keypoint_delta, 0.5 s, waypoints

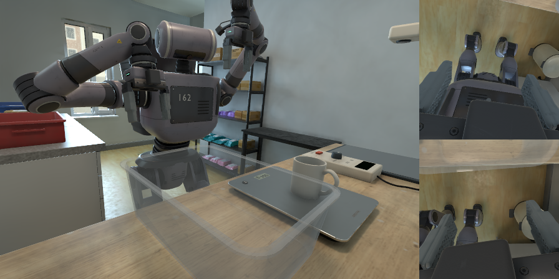R -156 79 570, 16 97 -16, -66 -2 -75, 94. L 96 -81 801, 0 100 0, -76 0 -64, 94. Camera 292, 1 23 97, 100 -4 0

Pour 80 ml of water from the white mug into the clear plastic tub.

R622504512517494477505494489 L500500500500500501500500500
